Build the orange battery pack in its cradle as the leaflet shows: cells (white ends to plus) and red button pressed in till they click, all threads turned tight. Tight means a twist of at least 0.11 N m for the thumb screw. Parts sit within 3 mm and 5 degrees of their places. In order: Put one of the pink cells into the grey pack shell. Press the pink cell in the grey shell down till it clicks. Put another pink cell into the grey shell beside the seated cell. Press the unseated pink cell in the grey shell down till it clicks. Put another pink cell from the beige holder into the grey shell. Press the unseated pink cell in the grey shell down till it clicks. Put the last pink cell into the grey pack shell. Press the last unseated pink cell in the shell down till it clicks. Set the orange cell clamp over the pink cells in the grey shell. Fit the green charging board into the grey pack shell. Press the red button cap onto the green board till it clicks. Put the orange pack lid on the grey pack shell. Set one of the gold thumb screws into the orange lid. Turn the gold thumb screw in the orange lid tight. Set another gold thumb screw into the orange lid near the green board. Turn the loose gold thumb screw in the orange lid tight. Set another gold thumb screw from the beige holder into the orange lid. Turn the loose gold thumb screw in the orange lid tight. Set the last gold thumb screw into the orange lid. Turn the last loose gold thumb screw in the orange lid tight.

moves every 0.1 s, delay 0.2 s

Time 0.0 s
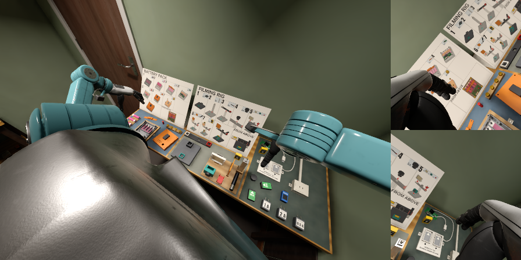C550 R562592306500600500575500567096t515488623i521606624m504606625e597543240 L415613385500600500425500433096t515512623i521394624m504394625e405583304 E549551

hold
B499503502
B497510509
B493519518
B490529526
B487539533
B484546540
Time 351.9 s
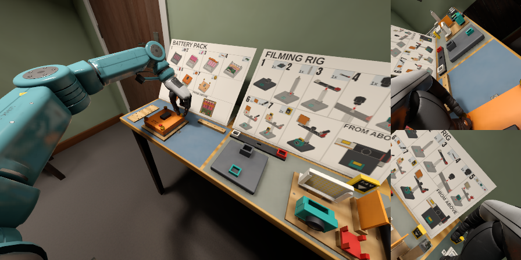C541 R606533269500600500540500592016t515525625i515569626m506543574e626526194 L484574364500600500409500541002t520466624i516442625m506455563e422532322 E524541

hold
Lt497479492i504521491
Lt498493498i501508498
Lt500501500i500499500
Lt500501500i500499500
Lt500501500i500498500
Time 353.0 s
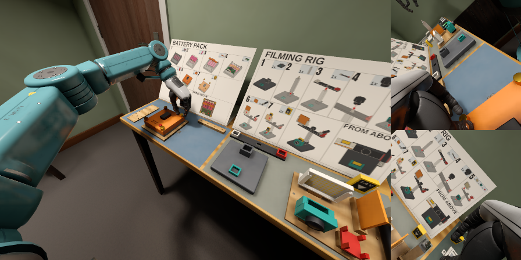C541 R606533269500600500540500592016t515525625i515569626m506543574e626527194 L484574364501600500415500552010t519471624i516438625m506455564e425532323 E524541

L500499500t498501500i500497500m500502505
L500491500500498500500t499507500i500493500m500500505
L499481500500494500500i500492500m500500502
L495473496500483500500m500500502e477486492
L490470491500472500500t500503500m500500501e461483486
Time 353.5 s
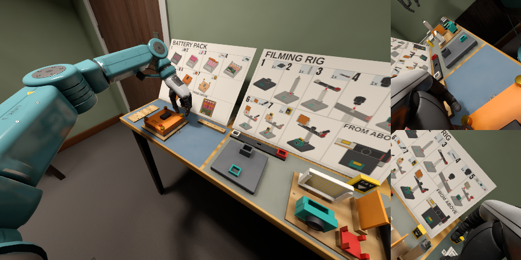C541 R606533269500600500540500592016t515525625i515569626m506543574e626526194 L484573364500600500414500551015t516475624i515432625m507457572e424532323 E524541

L484469485500466500500e451485479
L481470481500464500500t500501500e450487474
L478472478500463499500
L476474476499463499500
L474475475499463499500
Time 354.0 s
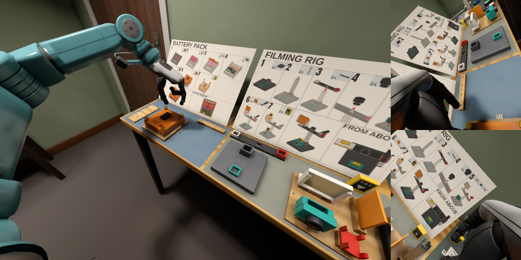C541 R606534269500600500540500592016t515525625i515569626m506543574e626527194 L478556357499600501400499499024t515480624i515426625m507457574e405525314 E524541

L475475475499463500500
L475474475499464500500
L475474475499464500500
L476476476499465500500
L477478477499467500500e495500494
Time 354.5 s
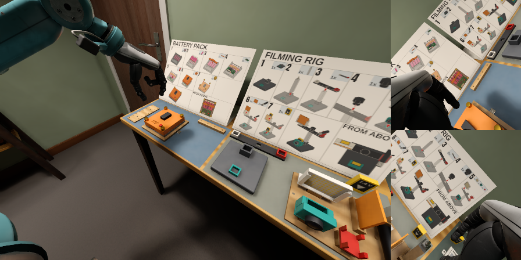C541 R606534269500600500540500592016t515525625i515569626m506543574e626527194 L466544346500600501418500442024t515480624i515426625m507457574e387524300 E524541

L482482482499474500500
L488488489499482500500
L495494494499491501500
L499498498
L500500500
